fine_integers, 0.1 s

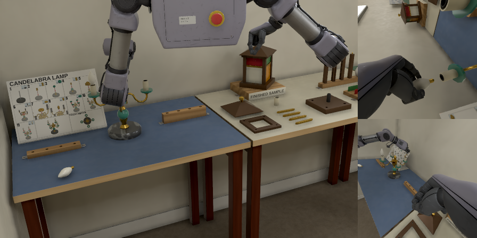R 395 -256 376, -21 25 -94, 66 75 5, 0, tips 15 41 124, 21 52 125, 5 49 125, -12 41 60, -27 39 55. L 557 356 324, 69 51 -51, -59 81 0, 26, tips 14 -26 124, 22 -68 125, 5 -66 125, -12 -43 56, -28 -40 50. Base. Camera -1339 68 831, 92 1 -40, -1 -100 -5
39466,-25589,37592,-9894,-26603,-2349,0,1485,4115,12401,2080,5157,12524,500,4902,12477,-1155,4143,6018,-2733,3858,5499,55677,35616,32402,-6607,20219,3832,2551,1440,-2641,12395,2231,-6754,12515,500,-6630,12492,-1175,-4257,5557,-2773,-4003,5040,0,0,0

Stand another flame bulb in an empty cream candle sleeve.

39471,-25581,37594,-9895,-26602,-2349,0,1581,4506,12292,2077,4934,12450,500,4868,12393,-1148,4141,6027,-2735,3855,5506,55553,35529,31484,-6584,20377,3919,1073,1697,-4495,11805,2140,-5790,12302,500,-5702,12167,-1155,-4179,5629,-2731,-3929,5090,1,0,0
